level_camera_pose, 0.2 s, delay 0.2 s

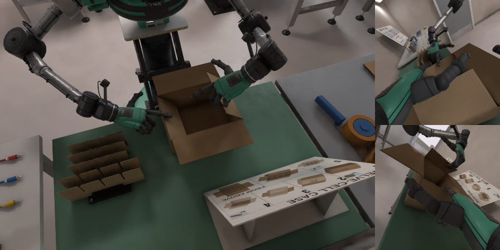R -151 756 456, 32 95 -1, 95 -32 -4, 38, tips 115 41 50, 29 143 97, 5 45 116, -11 46 115, -21 38 54. L 95 652 500, -14 99 8, 93 10 35, 38, tips 115 -41 51, 27 -143 97, 5 -45 116, -11 -45 114, -17 -40 55. Base. Camera 812, -1 85 52, 100 1 0
R462689364532595499595468496038t500500500i500500500m500500500r500500500l500500500 L524663375486599508593510535038t500500500i500500500m500500500r500500500l500500500 B500500500

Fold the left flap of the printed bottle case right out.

R462690364531595499595469496036i497497504r500499500 L539656380475597502591523535038r500499500
